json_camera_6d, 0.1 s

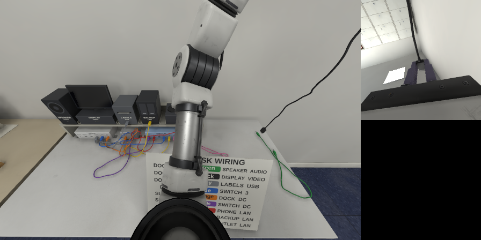R 393 -382 69, 99 -14 10, -17 -67 72, 19. Base. Head 0 43. Camera 626, 0 -73 -68
{"arm": {"position": [0.393, -0.382, 0.069], "rotation": [0.031, 0.726, 0.687, -0.169, -0.673, 0.720], "gripper": 0.019}, "base": [0.000, 0.000, 0.000], "head": [-0.001, 0.751]}

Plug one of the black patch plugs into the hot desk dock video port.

{"arm": {"position": [0.393, -0.382, 0.069], "rotation": [0.031, 0.726, 0.687, -0.169, -0.673, 0.720], "gripper": 0.000}, "base": [0.000, 0.000, 0.000], "head": [-0.002, 0.751]}
